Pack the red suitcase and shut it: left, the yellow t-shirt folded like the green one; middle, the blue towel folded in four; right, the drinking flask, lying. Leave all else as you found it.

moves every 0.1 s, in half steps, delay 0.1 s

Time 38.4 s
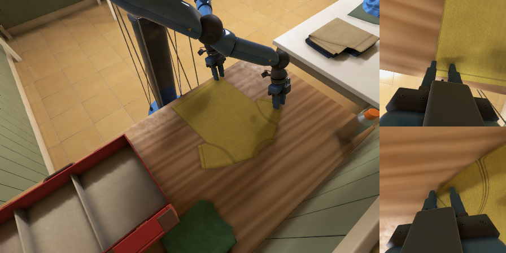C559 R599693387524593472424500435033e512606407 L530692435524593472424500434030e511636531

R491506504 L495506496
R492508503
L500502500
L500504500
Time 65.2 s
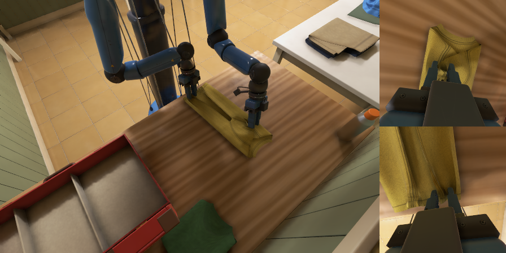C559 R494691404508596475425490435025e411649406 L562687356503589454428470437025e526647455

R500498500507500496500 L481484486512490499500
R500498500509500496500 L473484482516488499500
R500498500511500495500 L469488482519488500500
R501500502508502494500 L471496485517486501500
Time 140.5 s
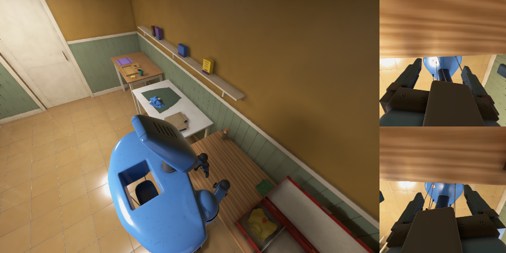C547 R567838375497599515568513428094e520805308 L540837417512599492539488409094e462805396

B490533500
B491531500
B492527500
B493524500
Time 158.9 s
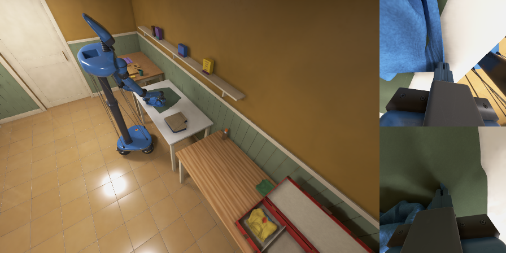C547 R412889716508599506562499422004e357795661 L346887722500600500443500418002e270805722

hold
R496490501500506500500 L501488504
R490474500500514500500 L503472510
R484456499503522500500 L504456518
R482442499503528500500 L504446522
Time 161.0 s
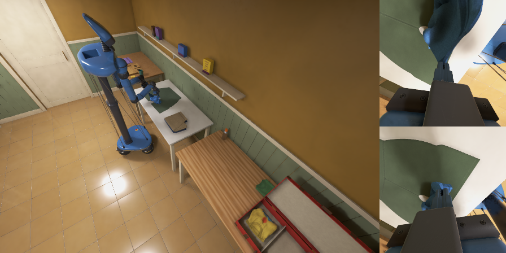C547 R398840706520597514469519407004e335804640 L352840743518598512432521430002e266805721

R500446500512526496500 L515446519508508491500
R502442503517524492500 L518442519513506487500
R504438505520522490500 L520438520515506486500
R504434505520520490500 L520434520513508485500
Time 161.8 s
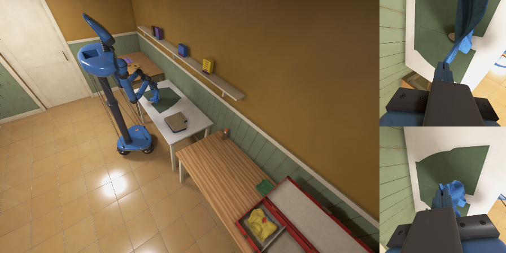C547 R398812707538588529444547431004e334804639 L360811752539588527432547444002e273805723

R508424507520520490500 L524424524515506483500
R508424507521520488500 L524424522515508483500
R505424506521522488500 L524424522516508485500
R506424505521520488500 L523424520515506486500
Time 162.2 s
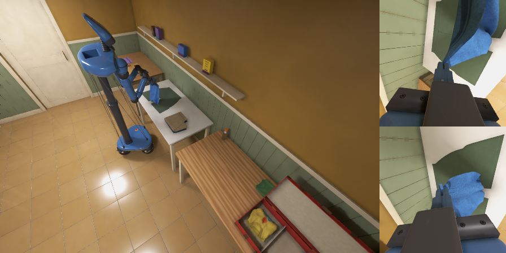C547 R400795709550579535439561449004e336804642 L366794757550579534435561454002e280804724

R511424507517512486500 L523424520513502485500
R513426510513504485500 L523426520512500483500
R517426512512502483500 L525426519512502483500
R521426514512500483500 L525426519512500483500
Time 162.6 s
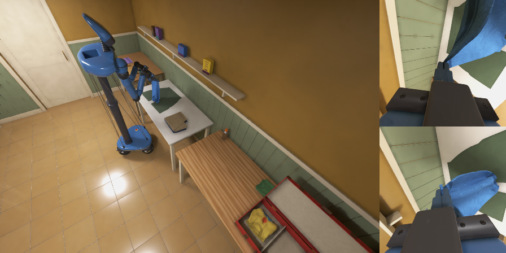C547 R402778710561569540443573462004e339803648 L371777761560569540442572462001e290802727

R524424517511500481500 L526426518511500481500
R528424519511500481500 L527426515511500481500
R529422521512500483500 L525424516512500483500
R530426519512500483500 L524426514511500484500
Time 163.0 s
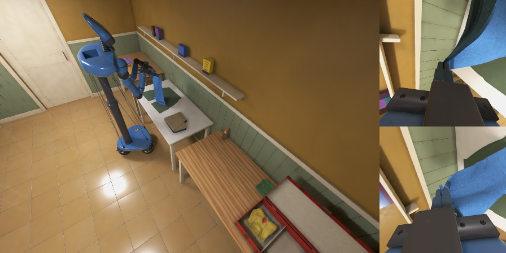C547 R408761714569557545453582468004e346800657 L377761765569557545453582468001e300799729

R525440516509500485500 L520440512510500487500
R519456511507500489500 L515458509508500491500
R509476505505500494500 L507478502504500495500
hold
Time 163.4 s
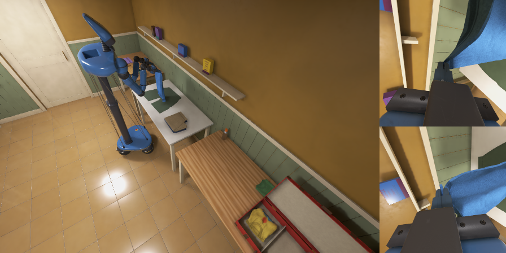C547 R413749718574548548460588473004e352796665 L381749768573548549460588474001e308795732

hold
R498498497502500499500
R499498498
hold
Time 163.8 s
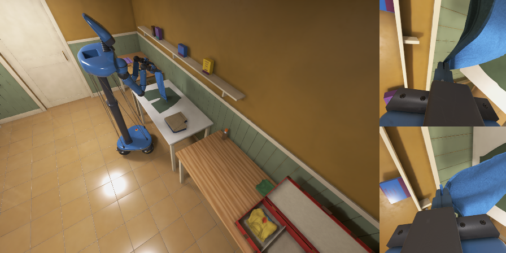C547 R413749717574547549461588474004e352796665 L381749768573548549460588474001e309795732

hold
L500498500
hold
hold
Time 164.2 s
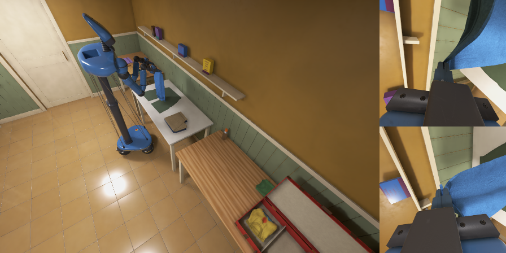C547 R413749717574547549461588474004e352796665 L381749768573548549460588474001e309795732

hold
hold
hold
hold
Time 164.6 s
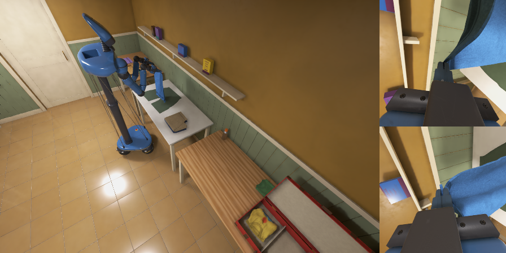C547 R413749717574547549461588474004e352796665 L381749768573548549460588474001e309795732

hold
hold
hold
hold
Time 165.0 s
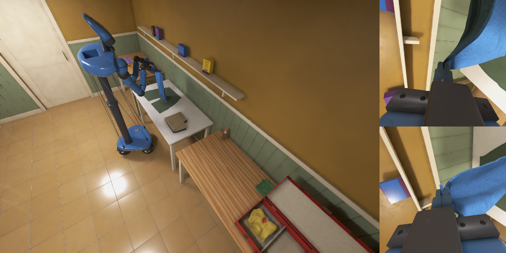C547 R413749717574547549461588474004e352796665 L381749768573548549460588474001e309795732

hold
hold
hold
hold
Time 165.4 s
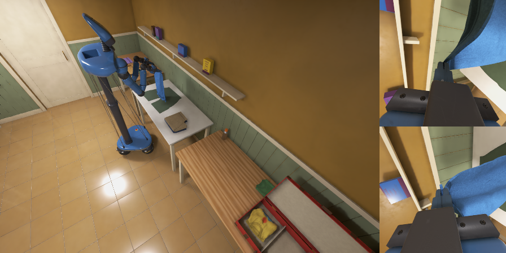C547 R413749717574547549461588474004e352796665 L381749768573548549460588474001e309795732

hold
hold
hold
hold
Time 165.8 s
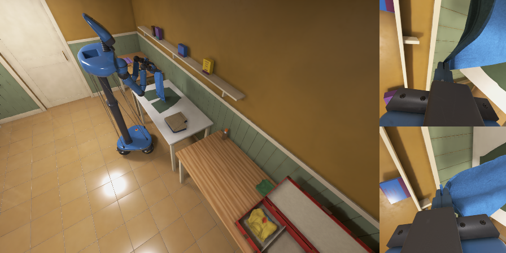C547 R413749717574547549461588474004e352796665 L381749768573548549460588474001e309795732

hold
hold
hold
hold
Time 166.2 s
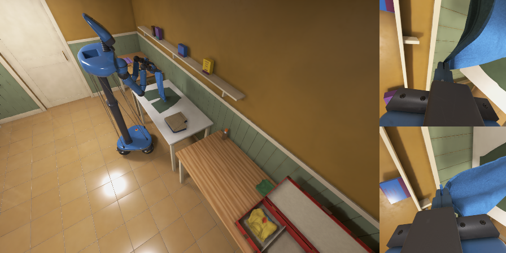C547 R413749717574547549461588474004e352796665 L381749768573548549460588474001e309795732

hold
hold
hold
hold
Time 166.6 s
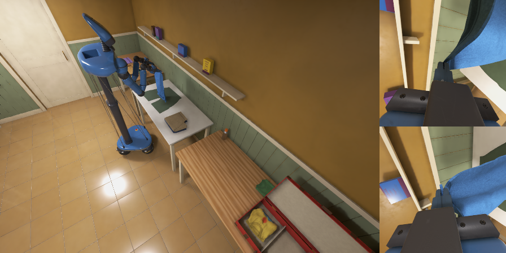C547 R413749717574547549461588474004e352796665 L381749768573548549460588474001e309795732

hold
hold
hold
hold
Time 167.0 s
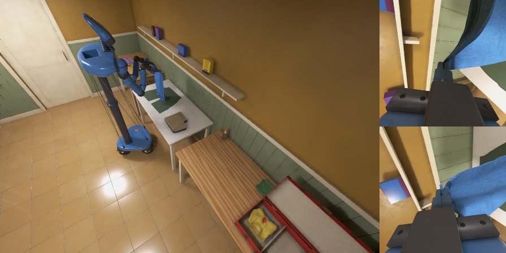C547 R413749717574547549461588474004e352796665 L381749768573548549460588474001e309795732

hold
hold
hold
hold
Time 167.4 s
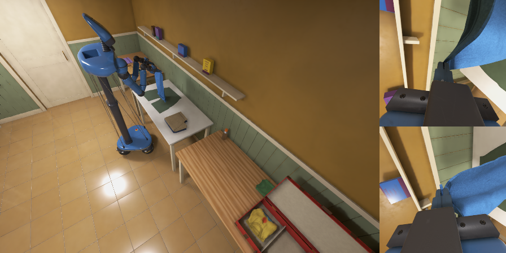C547 R413749717574547549461588474004e352796665 L381749768573548549460588474001e309795732

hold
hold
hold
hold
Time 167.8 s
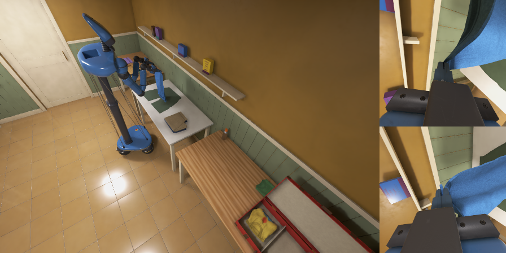C547 R413749717574547549461588474004e352796665 L381749768573548549460588474001e309795732

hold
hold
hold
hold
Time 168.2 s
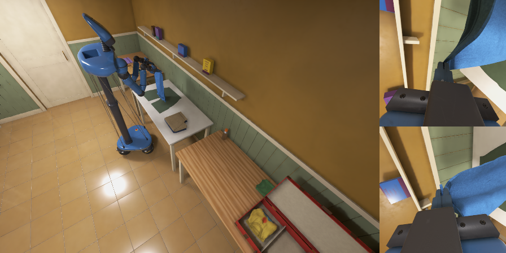C547 R413749717574547549461588474004e352796665 L381749768573548549460588474001e309795732

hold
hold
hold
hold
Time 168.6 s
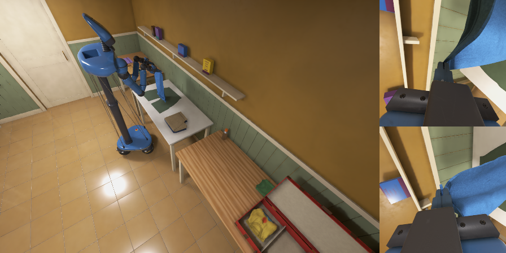C547 R413749717574547549461588474004e352796665 L381749768573548549460588474001e309795732

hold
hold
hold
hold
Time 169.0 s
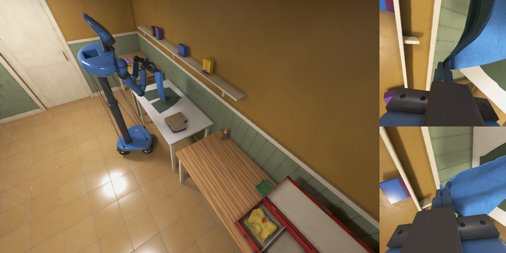C547 R413749717574547549461588474004e352796665 L381749768573548549460588474001e309795732

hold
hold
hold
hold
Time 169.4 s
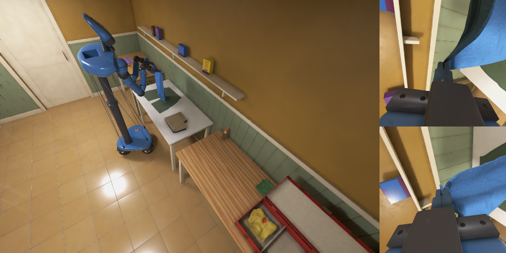C547 R413749717574547549461588474004e352796665 L381749768573548549460588474001e309795732

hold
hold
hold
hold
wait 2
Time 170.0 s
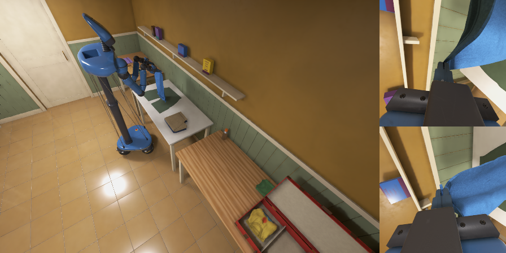C547 R413749717574547549461588474004e352796665 L381749768573548549460588474001e309795732

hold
B499498500
B496492500
B493485500
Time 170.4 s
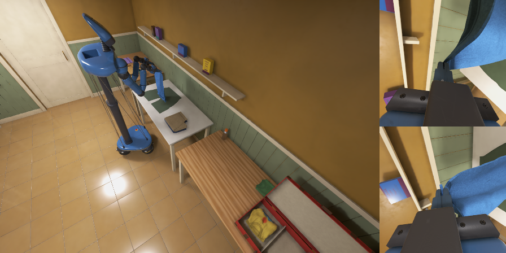C547 R413749717574547548461588474004e352796664 L381749767573548549460588474001e309795731

B490478499
B486472499
B484466499
B482462499
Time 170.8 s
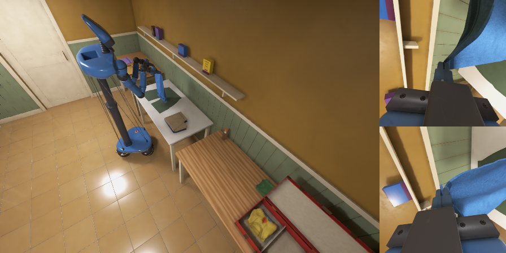C547 R415749706574547548461588474004e353796654 L383749756573548548460588474001e310795721

B481459498
B479458498
B479457499
B479457499
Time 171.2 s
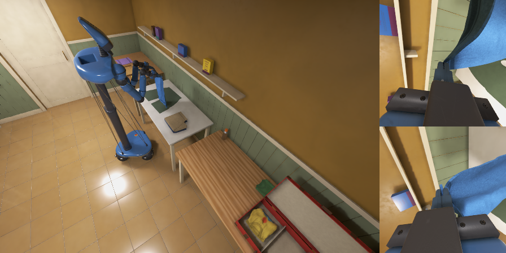C547 R418749681574547548461588474004e357796629 L387749731574548548460588474001e314795696

B480458498
B481460498
B483463499
B485468499
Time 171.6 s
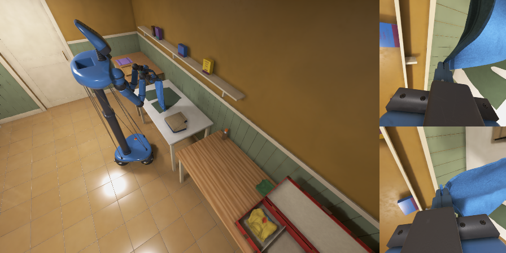C547 R421749662574547548461588475004e359796613 L390749713574547548460588474001e317795681

B488474499
B490480500
B493487500
B497493500
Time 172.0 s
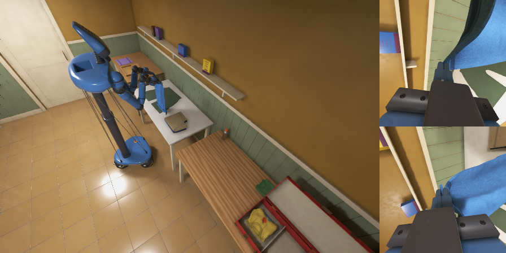C547 R423749649574547548461588475004e361796598 L392749700574547548460588475001e319795666

hold
B500496500
B500492500
B500487500
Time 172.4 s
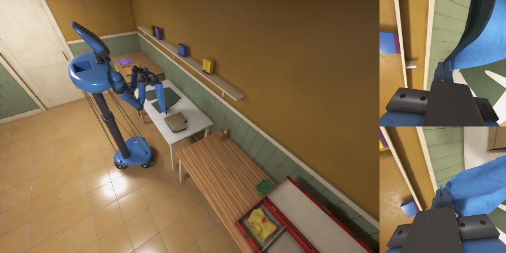C547 R423749649575547547461588474004e362796597 L392749700574548548460588474001e319795665

B500483500
B500479500
B500476500
B500472500
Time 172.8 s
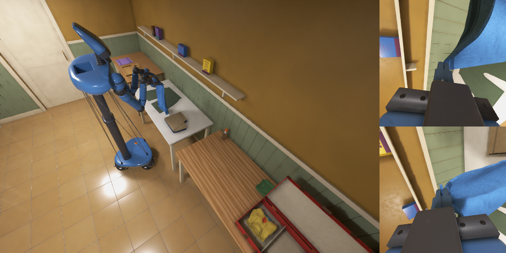C547 R428749642575547548461588475004e366796591 L397749693574548548460588474001e323795659

B500469500
B500466501
B500463501
B500459500
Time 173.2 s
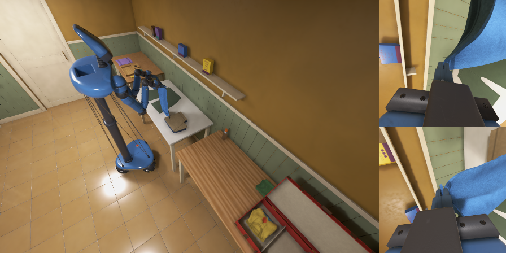C547 R436749631574547548461588474004e373796580 L405749681574548548460588474001e331795647

B500456500
B500454501
B500451501
L500500500 B500449500
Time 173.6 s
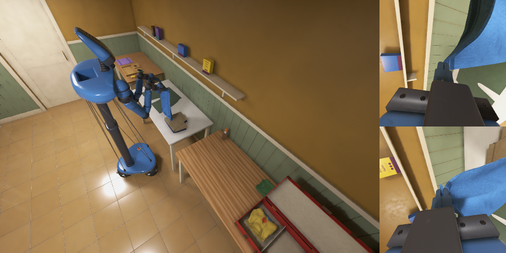C547 R447749614574547548461588474004e384796564 L416749664574548548460588474001e341795631

B500446500
B500445501
B500443501
B500442501
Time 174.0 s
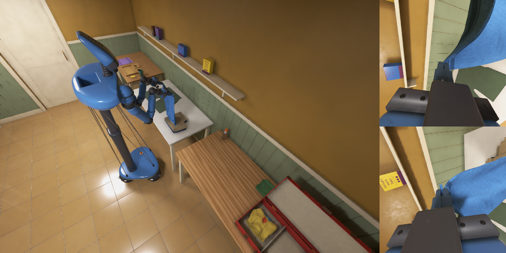C547 R460749594574547548461588474004e397796544 L429749644574548548460588474001e354795611

B500440501
B500439500
B500439500
B500439501
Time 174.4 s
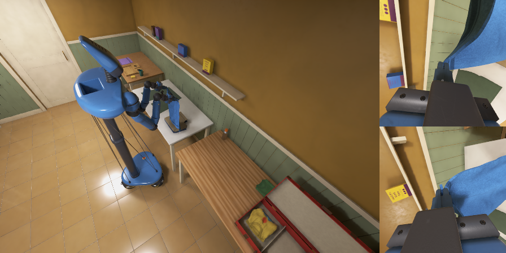C547 R475749571574547548461588474004e412796522 L444749622574548548460588474001e369795589

B500438501
B500438501
B500439501
B500440500
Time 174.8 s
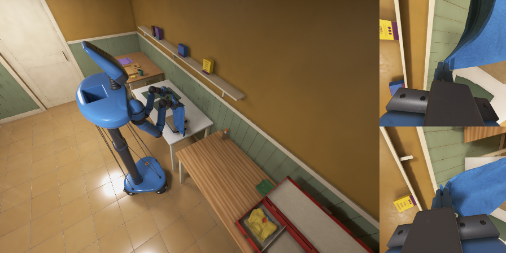C547 R490749548574547548461588474004e427796499 L459749599573548548460588474001e384795566

B500440500
B500441501
B500443501
B500445500
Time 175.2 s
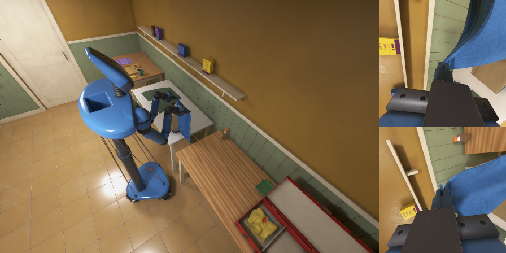C547 R507749524574547548461588474004e445796471 L475749574573548549460588474001e402795538

B500447500
B500449501
B500451501
B500453501
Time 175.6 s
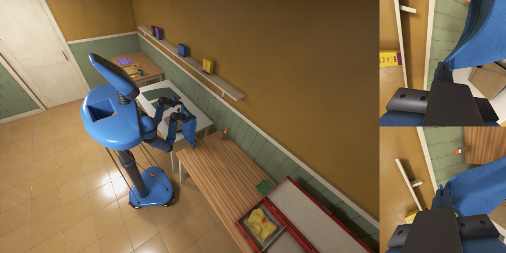C547 R518749507574547549461588474004e455796457 L487749557573548549460588474001e412795524

B500456500
B500459500
B500463500
B500466501
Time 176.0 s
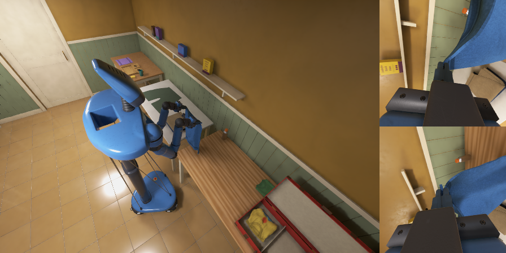C547 R529749491574547549461588474004e467796440 L497749541573548549460588474001e423795507

B500469501
B500472500
B500476500
B500480500
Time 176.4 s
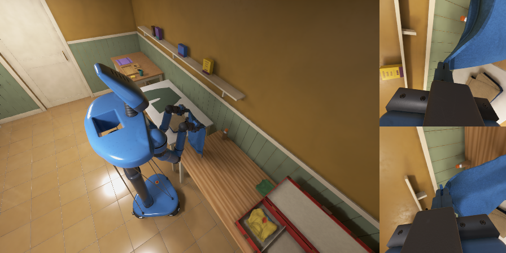C547 R537749479574547549461588474004e476796426 L505749529573548549460588474001e433795493

B500484500
B500488500
B500492500
B500496500
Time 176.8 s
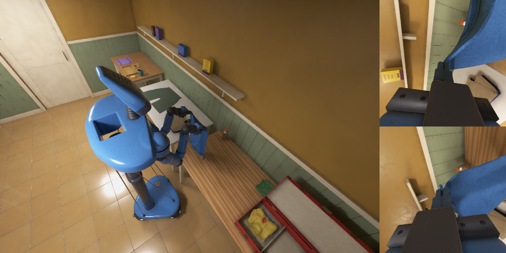C547 R540749474574547549461588474004e479796422 L508749524573548549460588474001e435795489

B501496500
B503489500
B506476500
B508464500
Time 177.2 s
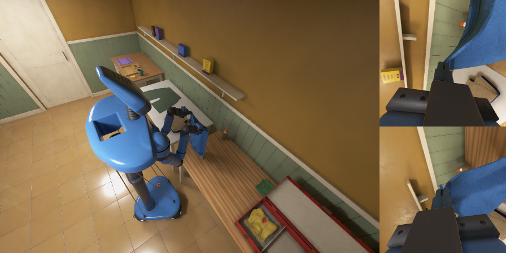C547 R541749473574547548462588474004e481796420 L510749524573547549461588473001e437795487

B511454500
B513447500
B514442500
B514440500
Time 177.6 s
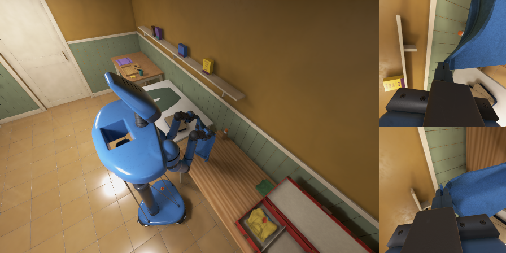C547 R559749457574547549461588474004e495796407 L527749507573548549460588474001e452795474

B514441500
B513444500
B512449500
B510457500
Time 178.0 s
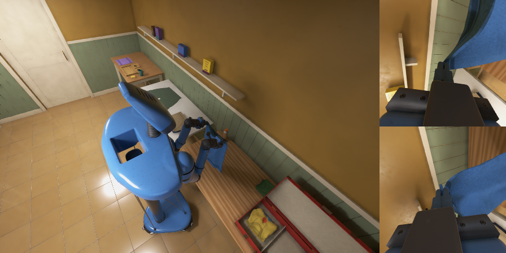C547 R579749439574547549461588474004e516796388 L547749489573548549460588474001e472795455

B508467500
B505478500
B503489500
hold
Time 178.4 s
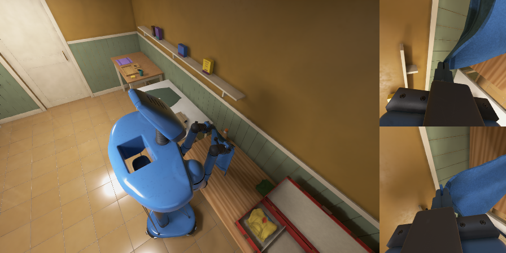C547 R590749428574547549461588474004e528796377 L559749478573548549460588474001e485795444

hold
hold
hold
hold
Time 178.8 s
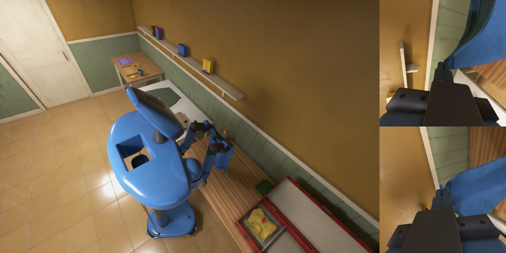C547 R588749431574547548461588474004e528796377 L556749481573547549461588474001e484795444

B500500500
hold
hold
R494498505
